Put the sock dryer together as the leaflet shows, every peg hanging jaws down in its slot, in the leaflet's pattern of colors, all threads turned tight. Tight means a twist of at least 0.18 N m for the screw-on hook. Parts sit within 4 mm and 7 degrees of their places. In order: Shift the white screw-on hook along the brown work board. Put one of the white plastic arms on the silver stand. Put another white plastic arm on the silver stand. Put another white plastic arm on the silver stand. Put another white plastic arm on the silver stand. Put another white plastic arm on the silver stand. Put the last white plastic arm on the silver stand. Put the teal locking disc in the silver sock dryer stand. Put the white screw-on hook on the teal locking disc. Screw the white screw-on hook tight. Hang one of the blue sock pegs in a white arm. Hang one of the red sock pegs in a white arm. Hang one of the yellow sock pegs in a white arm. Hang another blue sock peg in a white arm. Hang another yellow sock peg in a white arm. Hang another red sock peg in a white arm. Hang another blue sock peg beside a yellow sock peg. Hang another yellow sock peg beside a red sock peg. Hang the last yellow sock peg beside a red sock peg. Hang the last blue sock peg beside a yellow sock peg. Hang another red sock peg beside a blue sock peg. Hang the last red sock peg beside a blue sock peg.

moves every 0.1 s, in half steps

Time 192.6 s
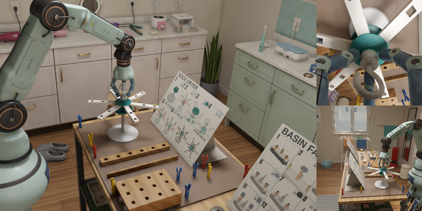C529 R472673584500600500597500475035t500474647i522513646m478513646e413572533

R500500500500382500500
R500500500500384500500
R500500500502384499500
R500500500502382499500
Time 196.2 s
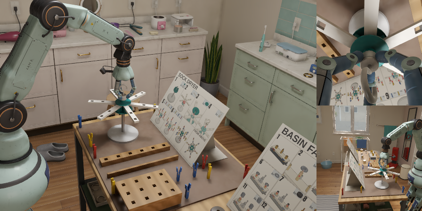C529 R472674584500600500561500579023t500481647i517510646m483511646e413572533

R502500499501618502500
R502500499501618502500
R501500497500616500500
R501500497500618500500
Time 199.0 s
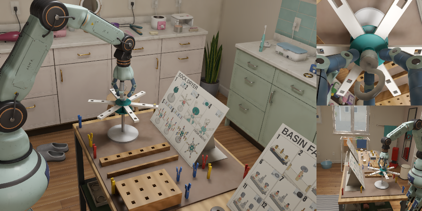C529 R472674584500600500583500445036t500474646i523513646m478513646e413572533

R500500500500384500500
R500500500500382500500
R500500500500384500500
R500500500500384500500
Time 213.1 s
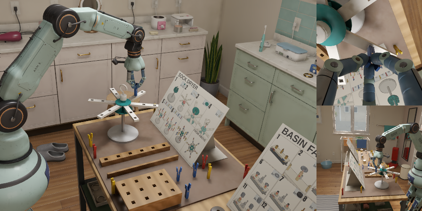C529 R484668602504600505557493582006t500490646i510506647m490506647e421580542

R500514500498500501500
R500530500
R500538500
R500536500
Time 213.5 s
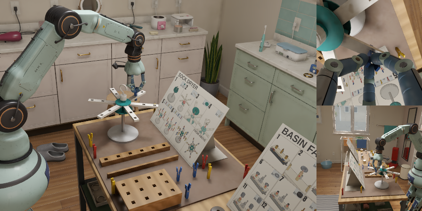C529 R484675602504600504557494582006t500490646i510506647m490506647e422582543

R500528500
R500518500t500502499i496498498m504498498
R500510500t500501500i499499500m501499500
Rt500499500i501501500m499501500
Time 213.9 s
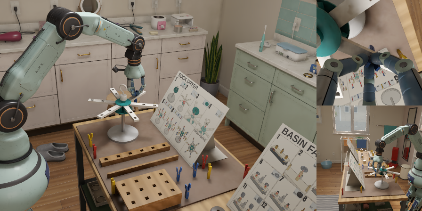C529 R484678602504600504557494582007t500489647i510506647m489506647e423583544

R500502500t500497500i503502500m497502500
Rt500495499i504503499m496503499
Rt500494500i504502500m496502500
Rt500496500
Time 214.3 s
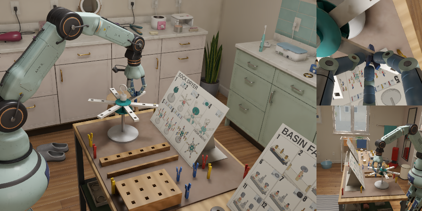C529 R484678602504600504557494582017t500484646i514508647m486508647e423583544

R500496500t500497500i502501500m498501500
R502478499
R505458496
R527444481
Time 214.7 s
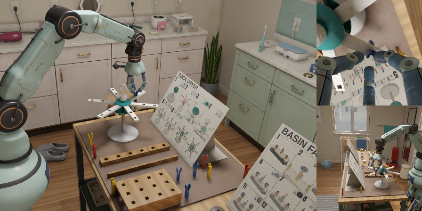C529 R485672601504600505557494582020t500482646i516509647m484509647e422582543

R549442463500498500500
R556454435498486501500
R547472409498472501500
R514494390497462499500
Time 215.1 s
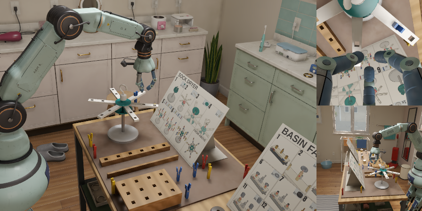C529 R495664588503600504548495587020t500482646i516509647m484509647e425580536

R482512383495456498500
R457526385496454500500
R444534391496452500500
R436538397496450500500
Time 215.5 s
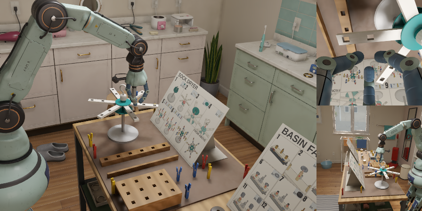C529 R486670561503600503510497599020t500482646i516509647m484509647e416570524

R428542403494448501500
R422548410494450501500
R418552416496452502500
R413556429496454502500
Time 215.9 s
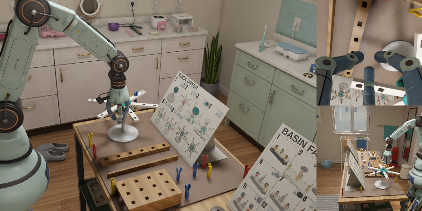C529 R468681541501600502473499596020t500482646i516509647m484509647e406564515

R406560442496458502500
R407564465496470502500
R413568482496480502500
R442558498498490501500
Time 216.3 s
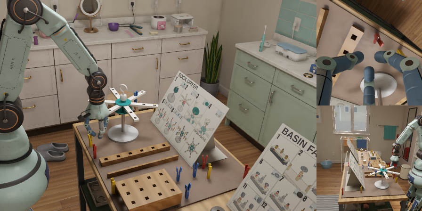C529 R449695534501600500453500588020t500482646i516509647m484509647e401562513

R469542503
R486522504
R495508502
hold
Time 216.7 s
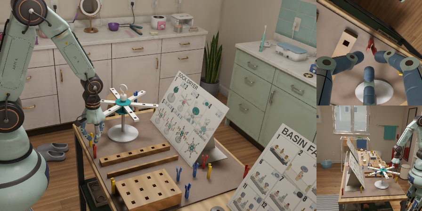C529 R446699535500600500453500588020t500482646i516509647m484509647e403563515

hold
R502524499500498500500
R502548499500494500500
R503554501
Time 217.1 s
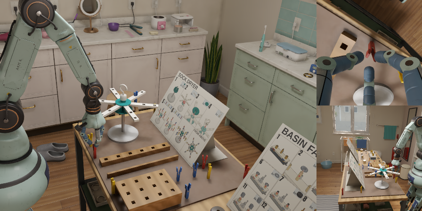C529 R446706535500600500451500587020t500482646i516509647m484509647e408566518

R500544500
R499524498500500500500
R499508498
hold
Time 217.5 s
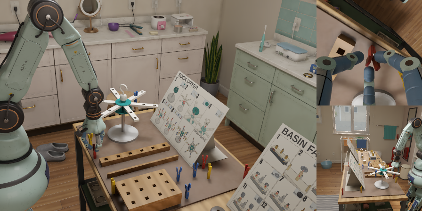C529 R446711535500600500451500587020t500482646i516509647m484509647e414569520

Rt500504500i495498500m505498500
hold
Rt500504500i495497500m505497500
Rt500504501i495497500m505497500
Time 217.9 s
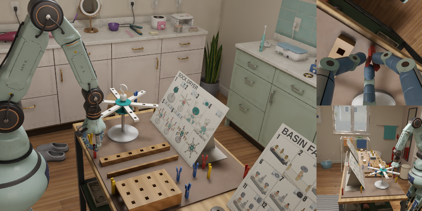C529 R446711535500600500451500587011t500486646i511507647m488507647e414568520

Rt500504501i495497500m505497500
Rt500505500i500500499m501500499
Rt500502499i497499499m503499499
Rt500504497i493496496m507496496
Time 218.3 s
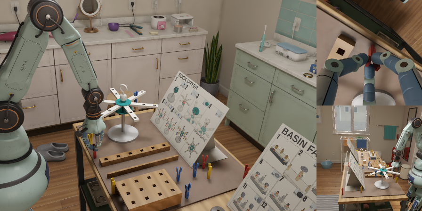C529 R446711535500600500451500587008t500489647i511506647m490506647e414568520

Rt500503498
hold
Ri494497497m506497497
hold
Ri494498497
R500496500
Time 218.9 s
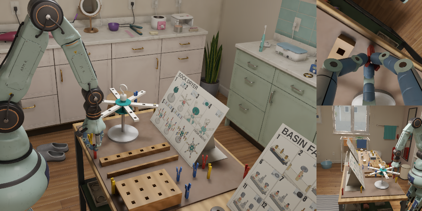C529 R446711535500600500451500587006t500489647i510505647m490505647e414568520

R502480499
R505458496
R512430488
R515406484
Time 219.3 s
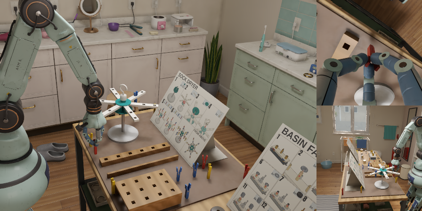C529 R447704534500600500451500587006t500489647i510505647m490505647e406564516

R506398499503502501500
R493398523
R476408555501502502500
R463422578
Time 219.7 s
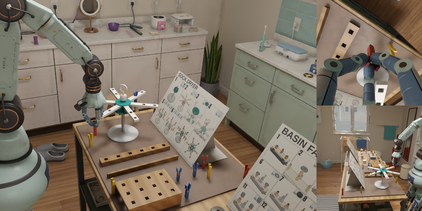C529 R446680538500600501452499588006t500489647i510505647m490505647e388559508

R457436590501502502500
R458446598
R464454604503502503500
R472458609503502503500
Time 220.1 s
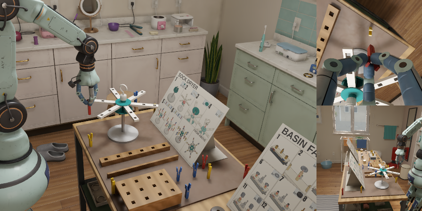C529 R438667559500600501453499588006t500489647i510505647m490505647e384559507

R486462614503502503500
R503470615503502503500
R530478611503502503500
R556484604503502501500
